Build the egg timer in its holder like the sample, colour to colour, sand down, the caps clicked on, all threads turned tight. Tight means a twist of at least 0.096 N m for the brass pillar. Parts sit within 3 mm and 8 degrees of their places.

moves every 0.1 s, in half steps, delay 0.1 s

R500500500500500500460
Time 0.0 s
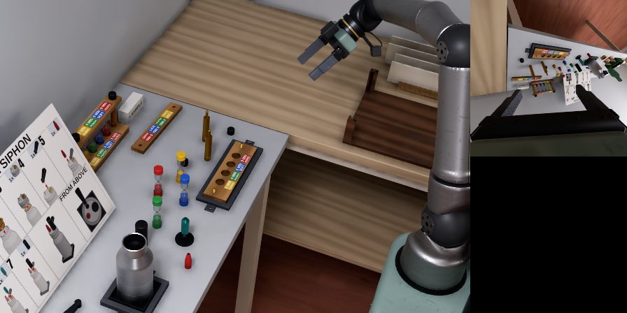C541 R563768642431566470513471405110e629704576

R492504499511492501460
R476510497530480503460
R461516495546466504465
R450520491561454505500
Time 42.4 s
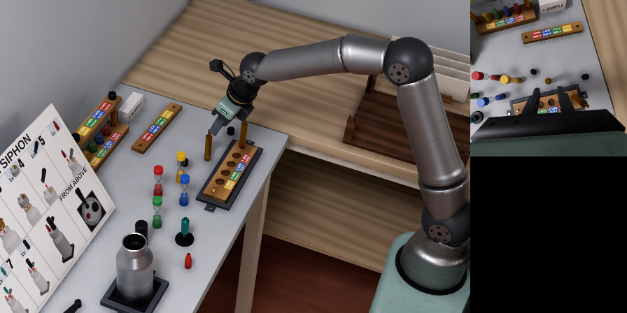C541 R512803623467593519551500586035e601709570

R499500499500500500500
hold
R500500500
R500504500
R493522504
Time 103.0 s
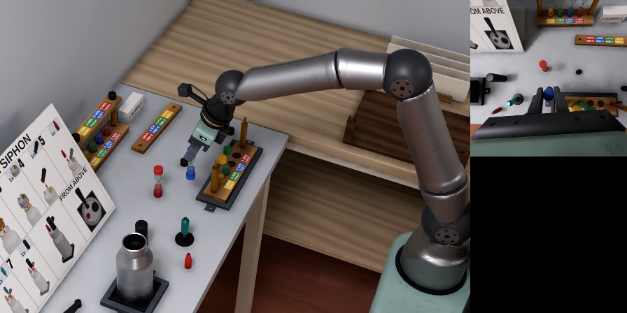C541 R497793590464593511529500596021e598708557

R562452573500506500500
R565462576500506500500
R567472579500506500500
R562500573500506500500
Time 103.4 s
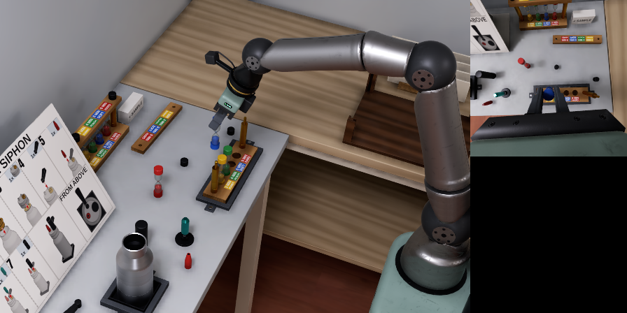C541 R511783606464593512533500594021e609704559

R550540560499506499500
R533576540501506499500
R514596519
R504590504500502500500
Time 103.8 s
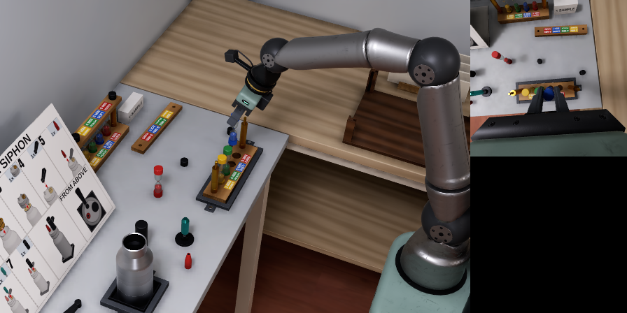C541 R521794618465593514537500593021e611704562

R500562500
R500536500
R500522500
R500514500
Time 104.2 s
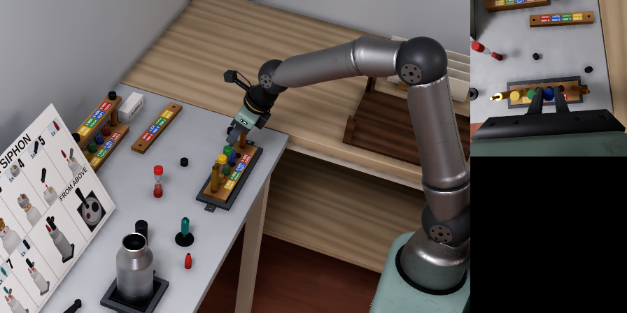C541 R521807618465593514538500593021e606706565

hold
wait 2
R500502500
R501506499
R500510497
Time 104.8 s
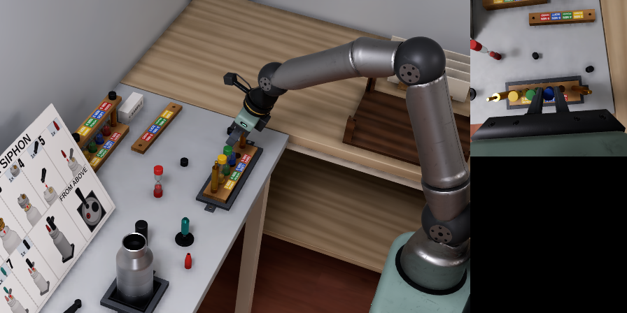C541 R521808618465593514538500593021e605706566

R499510499
R500512500
R501512499
R501510499
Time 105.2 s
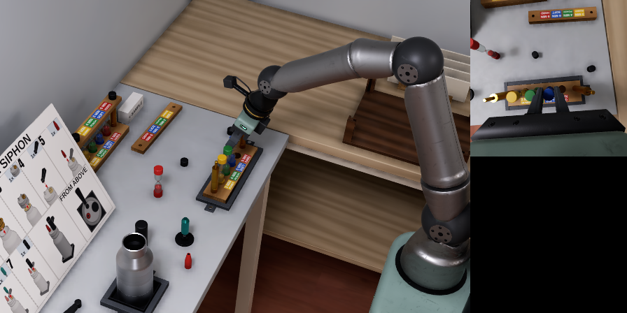C541 R521810618465593514538500593021e605707566

R500510500
R500508500
R500500500
hold
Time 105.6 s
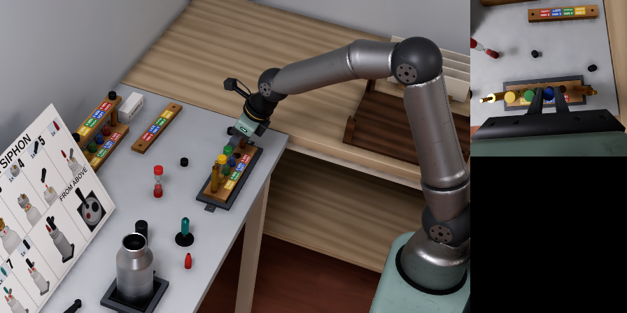C541 R521811617465593514538500593021e604707567

hold
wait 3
R500500500500500500510
R500500500500502500504
hold
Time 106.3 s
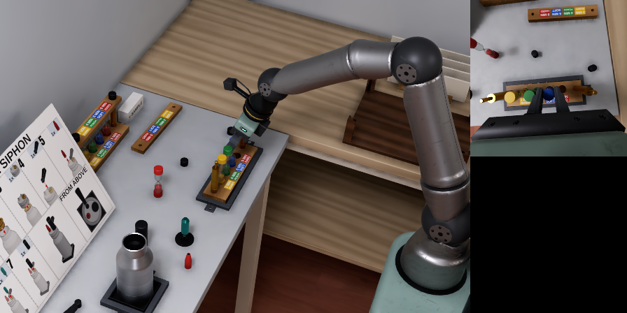C541 R521811617465593514538500593031e604707567

hold
hold
R500484500500498500500
R499464499
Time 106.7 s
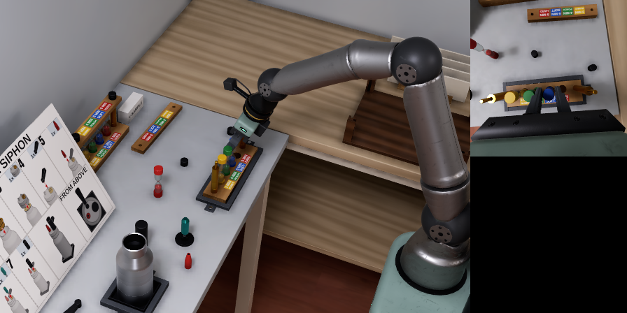C541 R521811617465593514538500592025e604707567

R481454485500498500500
R457452466500496500500
R438462451501494501500
R430474445501494501500
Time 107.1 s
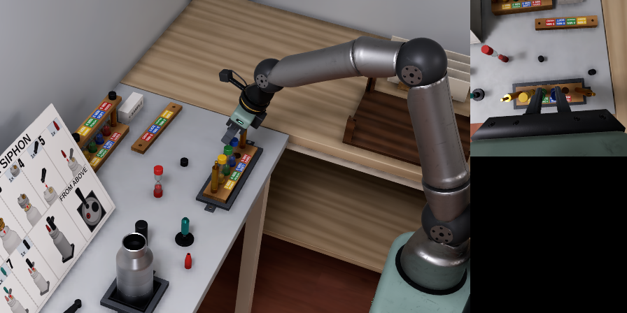C541 R516802614465593514536500593025e605706564

R427482442500494500500
R427486442500496503500
R427490442500496503500
R426494443501494501500
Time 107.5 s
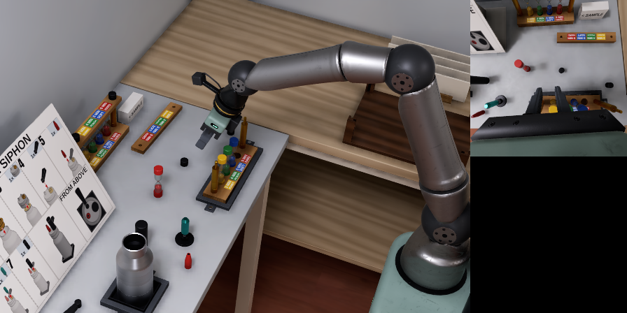C541 R501797601463592513533500595025e599708561

R426508450501494501500
R431524462500494503500
R449532478
R473530494
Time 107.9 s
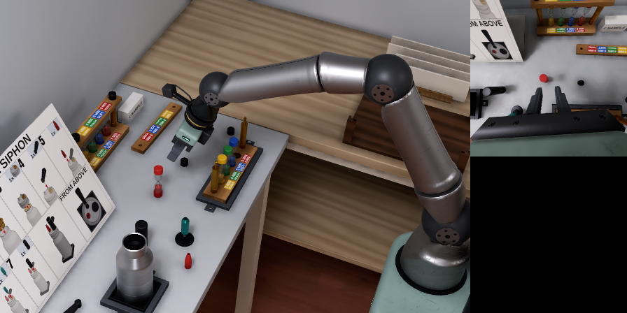C541 R485799591462592511528500596025e588714559

R490522501
R494514502
R496508501
hold
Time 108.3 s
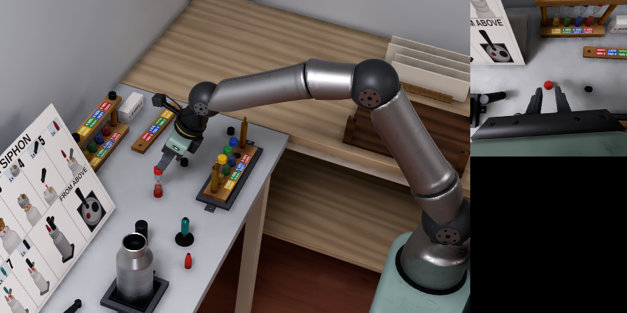C541 R481804590461592511528500596025e584717559

hold
R493520504500498500515
R486538505
R484540506
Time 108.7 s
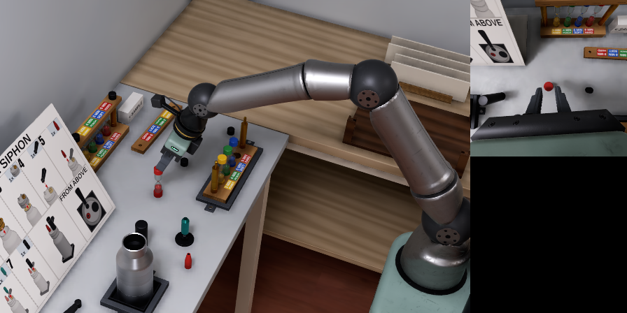C541 R480806590461591511527500596025e583718560

R487528503
R493520501
R496512501
hold
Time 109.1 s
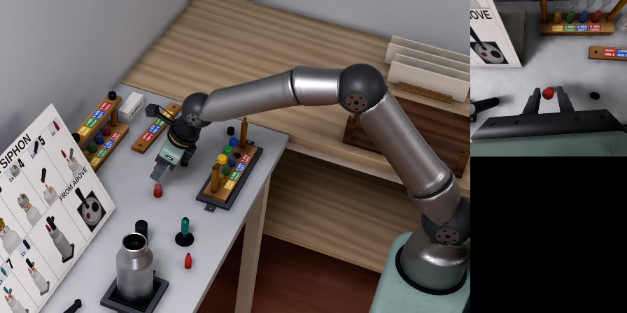C541 R477813591461592511527500596040e578721561

hold
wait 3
R500500500500500500477
hold
hold
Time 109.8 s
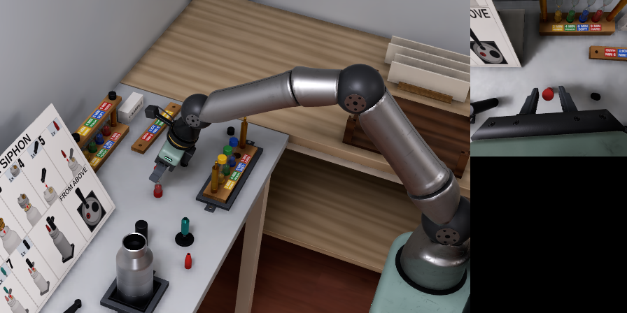C541 R477814591461591511527500596036e578722561

hold
R504488502
R512468508500502500495
R530452522
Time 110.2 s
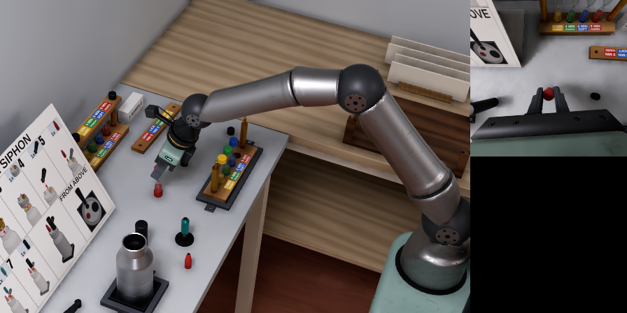C541 R477813591461591511527500596021e579721561

R551446540500504500500
R566446551
R573448553500504500500
R573450553
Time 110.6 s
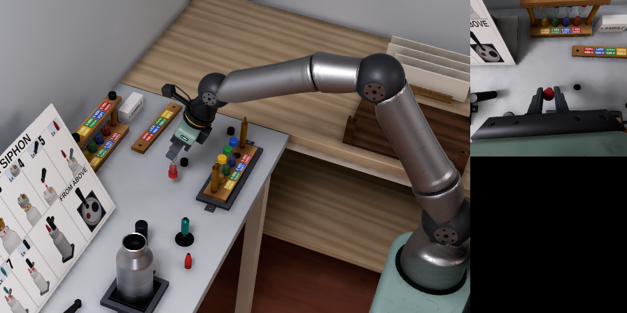C541 R487802599461591512529500596021e589714563

R572450554500504497500
R572450554500504497500
R573452553500504500500
R575456554500504500500
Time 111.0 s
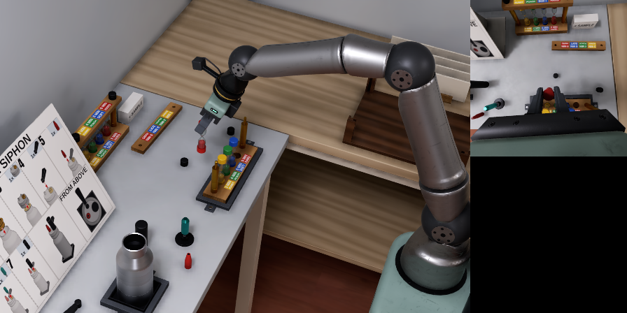C541 R503791611462592513532500595021e602707564

R576464558500506500500
R569494554500506500500
R556540542500504500500
R534576526500504500500
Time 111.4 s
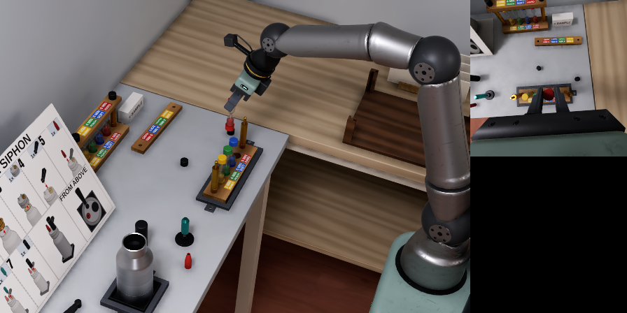C541 R520784623462591514536500593021e612704563

R515594511
R503584500
R500558500
R500534500
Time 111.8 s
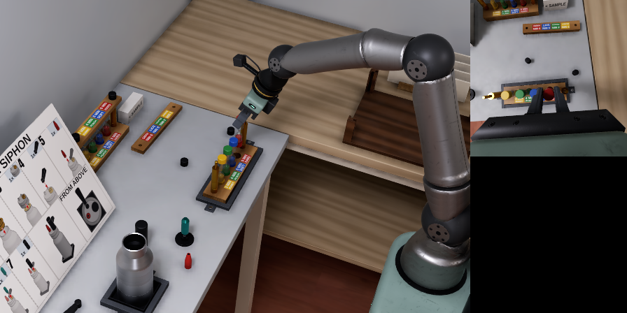C541 R524802626462591515537500593021e609705568

R500520500500502500500
R500512500
hold
hold
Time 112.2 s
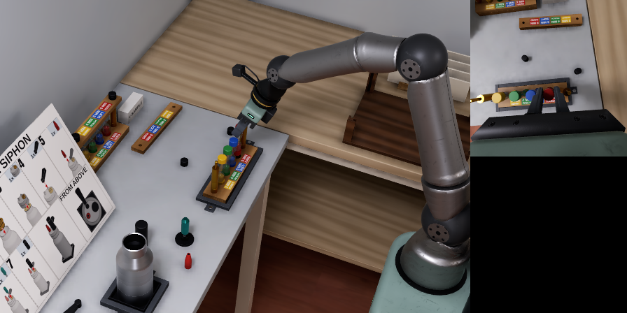C541 R524807626462591515538500592021e607707569

hold
R500502500
R500508500
R501510499
R501510499
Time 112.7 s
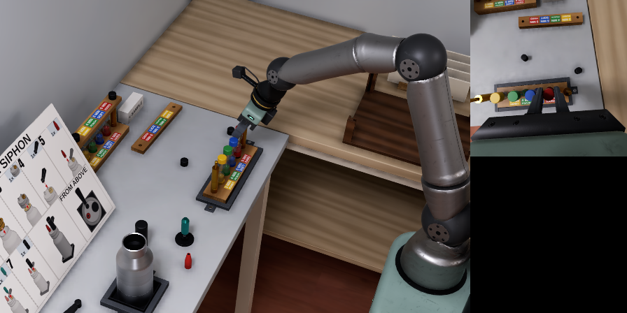C541 R525809626462591515538500592021e607707569

R500510500
R500512500
R500512500
R500510500
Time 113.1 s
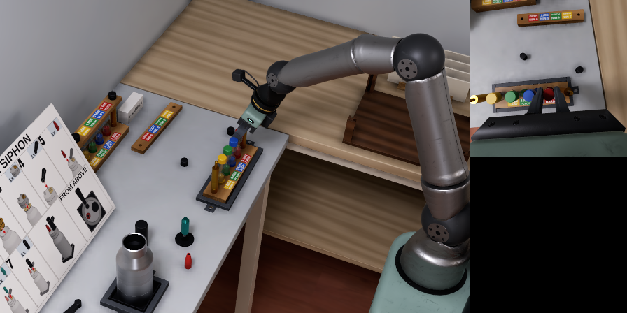C541 R525811626462591515538500592021e606707570

R500508500
R500500500
hold
hold
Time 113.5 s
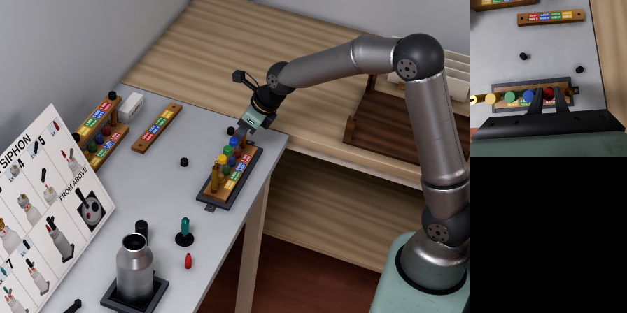C541 R525811626462591515538500592021e606707570

hold
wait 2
R500500500500500500510
R500500500500500500504
R500498500
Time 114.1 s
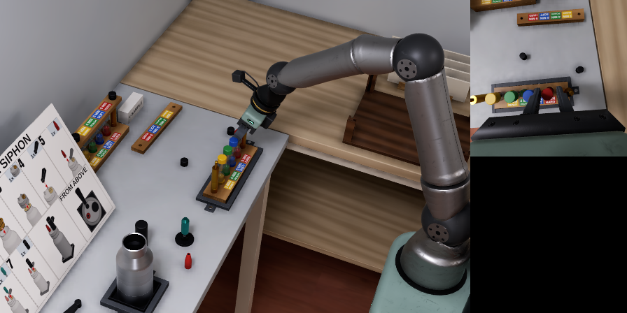C541 R525811626462591515538500592028e606707570

R499480501
R496458504
R468462515
R431484534500502500500
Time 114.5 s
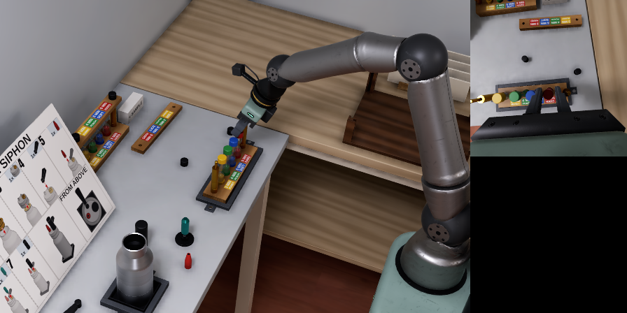C541 R523805627462591515538500592025e607707569

R412506546
R411516547
R411522544501502501500
R409526546
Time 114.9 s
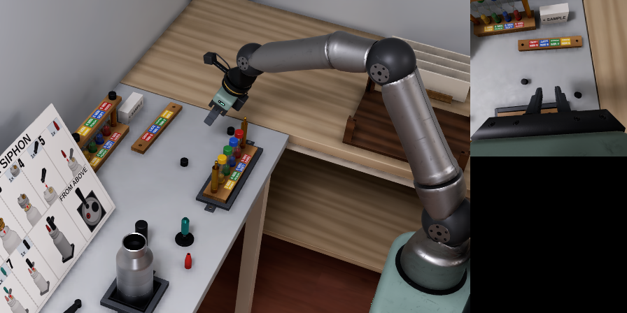C541 R505807636463591516539500592025e594715576

R411524544501502501500
R411524547
R411524544
R412526546501502501500
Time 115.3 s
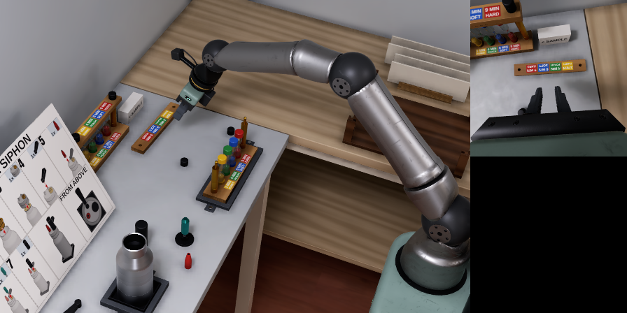C541 R485812646463591516540500592025e579730584

R420526542
R430526535
R441526530501502504500
R463528519
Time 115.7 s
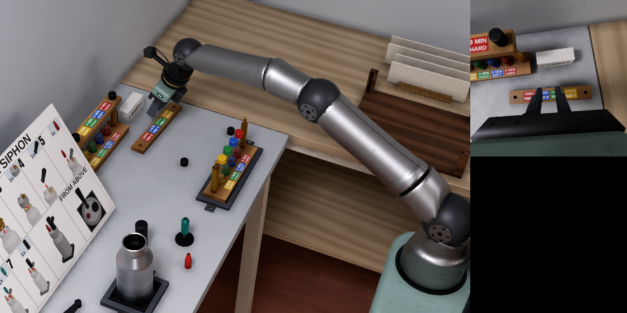C541 R468818655463591517541500591025e565754592

R484528509
R494518505
R497512503
R497506500
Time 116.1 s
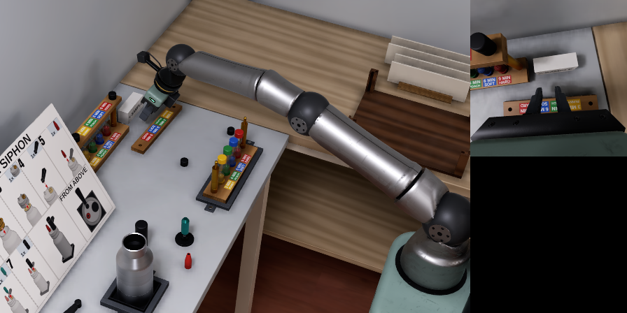C541 R465824657462591518542500591025e562766595

hold
hold
hold
R500510500500500500525
R500522500
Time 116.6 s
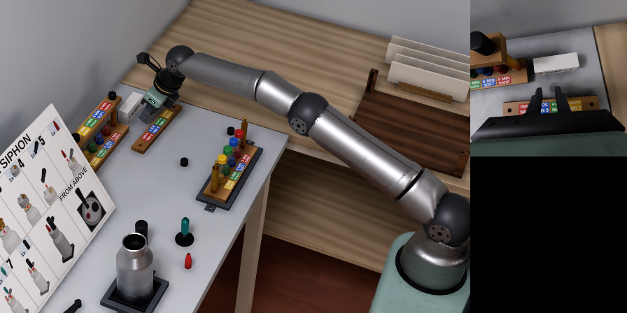C541 R465824657461591518542500591025e562766595

R500526500
R500522500
R501514499
R503504497
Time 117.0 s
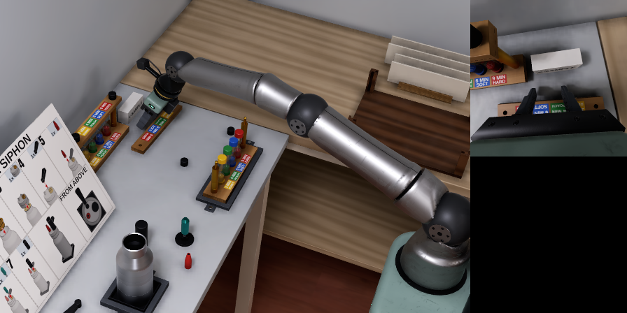C541 R465829657461591518542500591050e561767595

R513498494
R525500489
R534498484
R536500484
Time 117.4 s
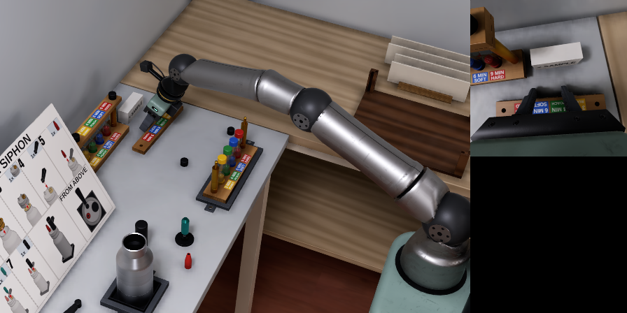C541 R467830655461590518542500591050e563760594

R536500484
R536500484
R534500484
R531500486
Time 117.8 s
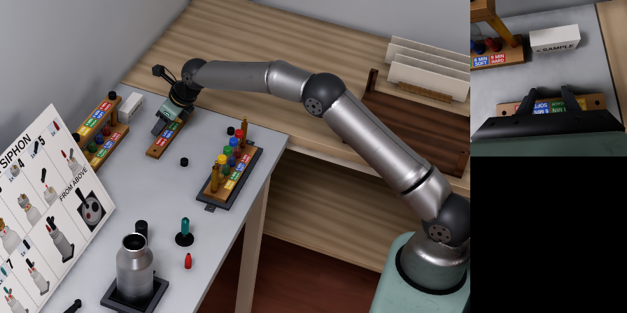C541 R475829652461590518542500591050e568748591

R517498493
R506494498500496497500
R500484500505482490500
R501472499509464484500
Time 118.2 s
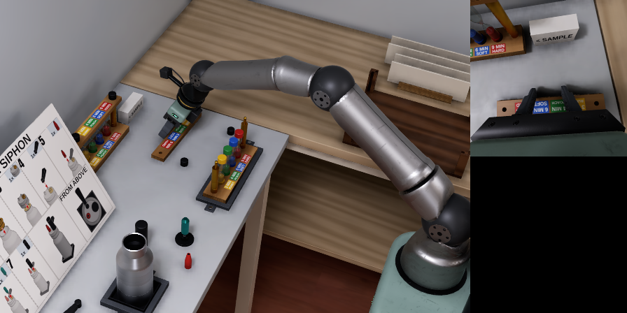C541 R480829650462591517541500591050e571743590

R503458497513444475500
R507450499514430471500
R511458498513424470500
R513472494512422471500
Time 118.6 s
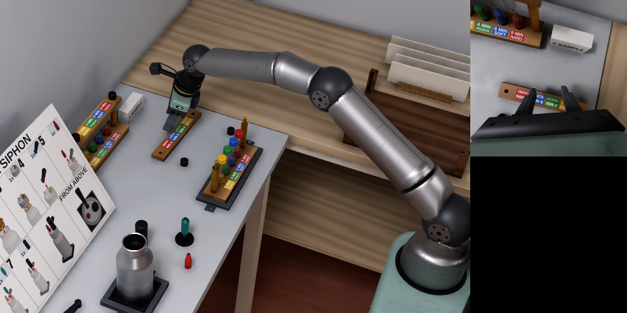C541 R480820649472595513501487599050e570746592

R515490492507422472500
R519502491503420473500
R520518493500420476500
R516524494499424477500
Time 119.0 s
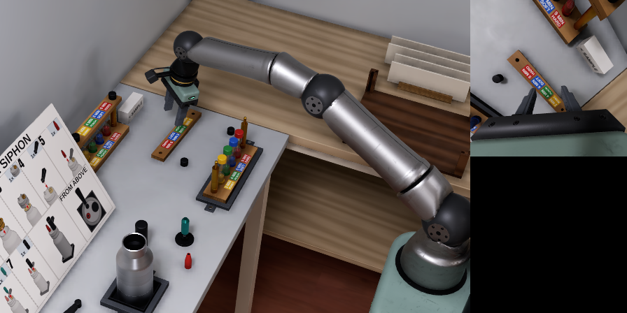C541 R484817648487599506442488580050e568754596

R509526495497442484500
R504526496498464491500
R504520499499480496500
R500512500499488496500
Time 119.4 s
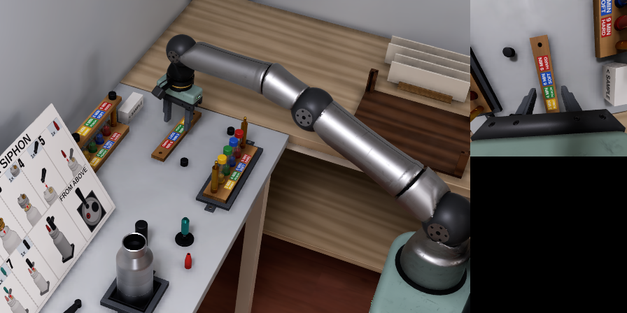C541 R486822647498600501412498547050e564765598

R500506500500494497500
R500504500500498500500
hold
hold
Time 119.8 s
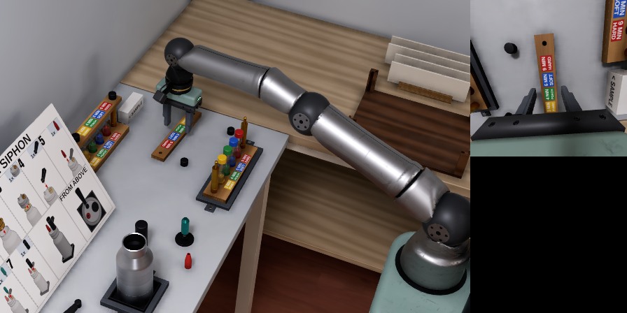C541 R487824647500600500409500542050e563768598

hold
hold
R499514501500500500503
R499528501
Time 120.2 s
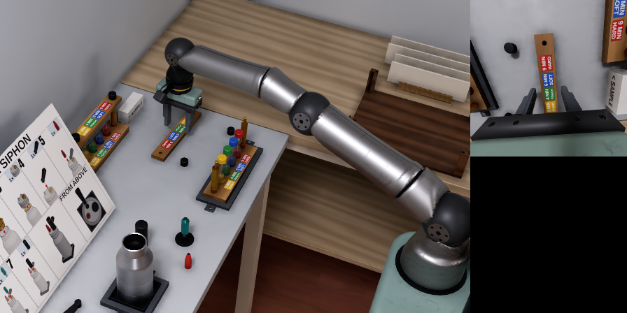C541 R487824647500600500409500542050e563768598

R500530500
R501522499
R500514500
R500510500
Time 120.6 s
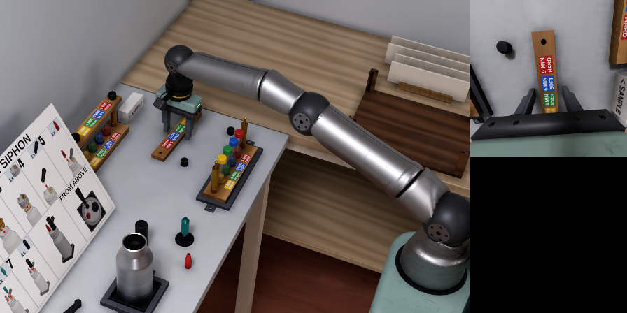C541 R487830647500600500409500542053e563768598

hold
hold
hold
R499500501500500500460
R500500500500500500460
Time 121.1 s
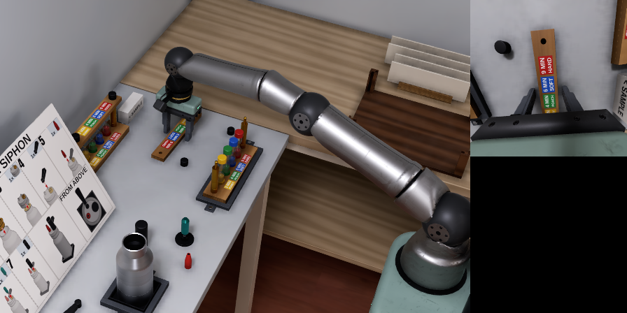C541 R487831647500600500409500542053e563768599

R499500499500500500460
R500500500500500500490
R501488499500510500490
R507464496500526500490
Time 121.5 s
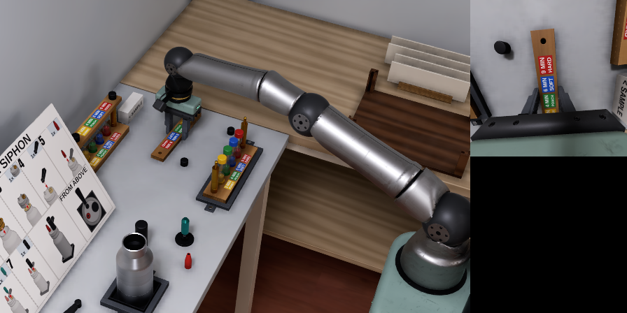C541 R486831647500600500409500542036e563769598

R510436494500542500500
R513412491500558500500
R516406485499570499500
R522410483499576499500
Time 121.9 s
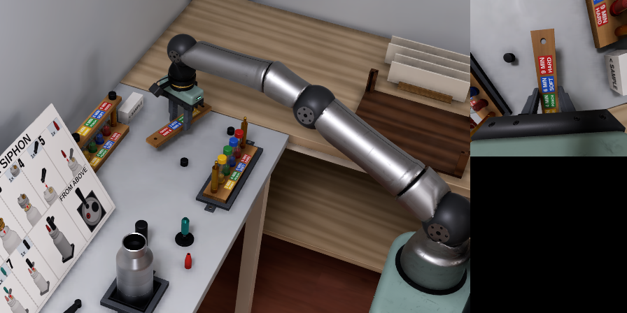C541 R488818645500600500427500568036e565761597

R524424479500580500500
R530440473500582500500
R530458468500584500500
R533468465499584499500
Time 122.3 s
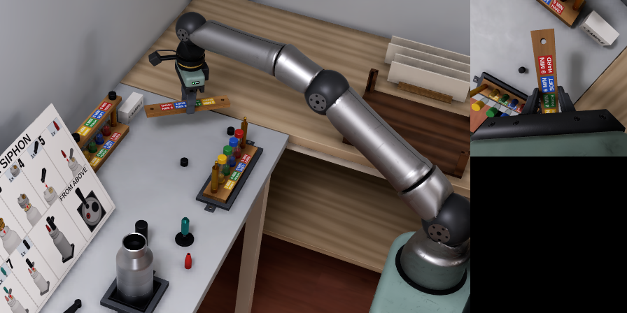C541 R494801641500600500478500598036e570746592

R536476465499582499500
R538482464500582500500
R539488460500584500500
R538492458500584500500e523452448
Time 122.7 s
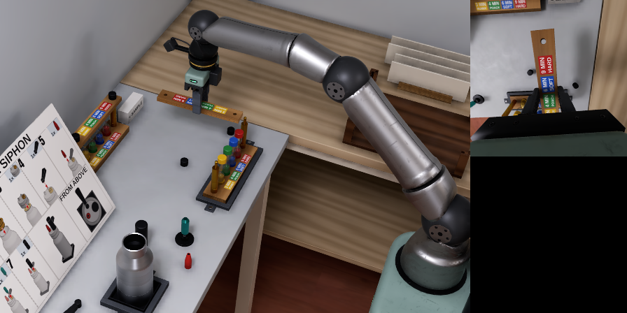C541 R501796633500600500541500591036e577731583

R538496458499584499500e522458449
R538496458499584499500
R539498463501584499500
R538500461501582499500
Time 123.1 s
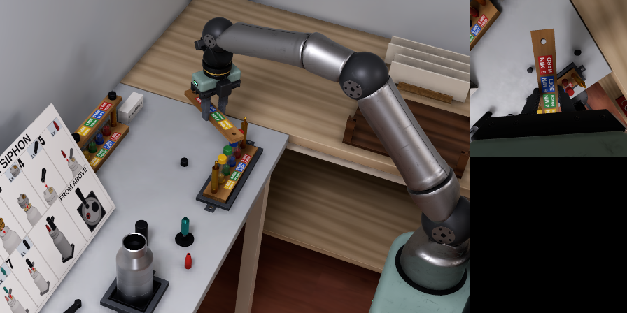C541 R510795624500600500588500548036e583721572

R536502460500582500500
R536506463500582500500
R527512470500568500500
R514520485499544499500
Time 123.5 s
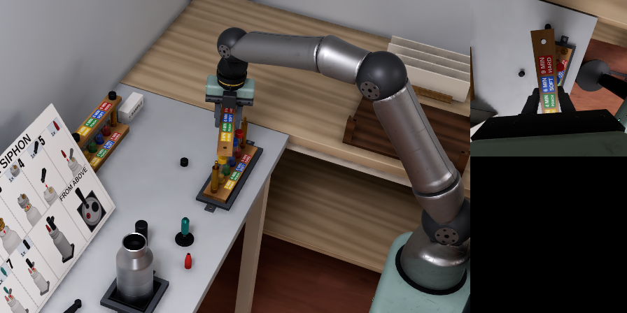C541 R518795615500600500599500487036e589714563

R504522496499526499500
R501516499500514500500
R501508499501508501500
R500504500
